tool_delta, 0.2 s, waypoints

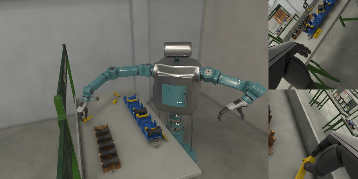R -428 784 1216, 0 100 0, -56 0 -83, 5, tips 15 32 124, 16 59 125, 6 44 68. L 547 658 953, 0 100 0, 100 0 -4, 96, tips 15 22 118, 21 -115 119, 5 -115 120. Base. Camera 849, -2 42 91, 100 5 0

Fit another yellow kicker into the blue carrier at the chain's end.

R528489460500502505495t501513496i502488496m500500498 L500500500t500500500i500500500
